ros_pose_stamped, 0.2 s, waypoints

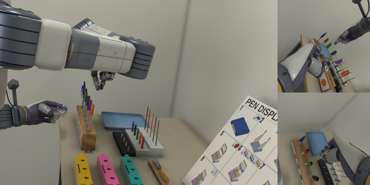R 600 114 945, 2 -5 -100, 99 11 2, 0, tips 16 40 124, 16 57 125, 6 44 71, -10 41 63, -21 40 57. L 450 90 876, 78 -63 -7, -63 -78 0, 3, tips 18 -34 106, 18 -61 108, 6 -43 74, -10 -40 66, -21 -40 59. Camera -258 -826 1245, 73 64 -23, 68 -73 13
right_pose: {position: {x: 0.6004, y: 0.1139, z: 0.9450}, orientation: {x: 0.667, y: 0.745, z: -0.012, w: 0.026}}
right_gripper: {position: 0.0000}
right_thumb: {thumb_x: 0.0155, thumb_y: 0.0396, thumb_z: 0.1238}
right_index: {index_x: 0.0160, index_y: 0.0566, index_z: 0.1251}
right_middle: {middle_x: 0.0064, middle_y: 0.0438, middle_z: 0.0711}
right_ring: {ring_x: -0.0096, ring_y: 0.0410, ring_z: 0.0630}
right_little: {little_x: -0.0210, little_y: 0.0400, little_z: 0.0566}
left_pose: {position: {x: 0.4502, y: 0.0902, z: 0.8763}, orientation: {x: 0.689, y: -0.242, z: 0.644, w: 0.228}}
left_gripper: {position: 0.0029}
left_thumb: {thumb_x: 0.0176, thumb_y: -0.0341, thumb_z: 0.1058}
left_index: {index_x: 0.0183, index_y: -0.0606, index_z: 0.1081}
left_middle: {middle_x: 0.0060, middle_y: -0.0432, middle_z: 0.0743}
left_ring: {ring_x: -0.0096, ring_y: -0.0402, ring_z: 0.0659}
left_little: {little_x: -0.0210, little_y: -0.0396, little_z: 0.0595}

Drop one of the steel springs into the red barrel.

right_pose: {position: {x: 0.5841, y: 0.1531, z: 0.9550}, orientation: {x: 0.660, y: 0.751, z: -0.011, w: 0.027}}
right_thumb: {thumb_x: 0.0154, thumb_y: 0.0405, thumb_z: 0.1238}
right_index: {index_x: 0.0160, index_y: 0.0563, index_z: 0.1251}
right_middle: {middle_x: 0.0063, middle_y: 0.0438, middle_z: 0.0715}
right_ring: {ring_x: -0.0102, ring_y: 0.0408, ring_z: 0.0633}
right_little: {little_x: -0.0211, little_y: 0.0396, little_z: 0.0569}
left_pose: {position: {x: 0.4502, y: 0.0900, z: 0.8762}, orientation: {x: 0.690, y: -0.243, z: 0.643, w: 0.227}}
left_gripper: {position: 0.0038}
left_index: {index_x: 0.0175, index_y: -0.0604, index_z: 0.1080}
left_middle: {middle_x: 0.0067, middle_y: -0.0435, middle_z: 0.0729}
left_ring: {ring_x: -0.0097, ring_y: -0.0401, ring_z: 0.0657}
left_little: {little_x: -0.0217, little_y: -0.0395, little_z: 0.0594}
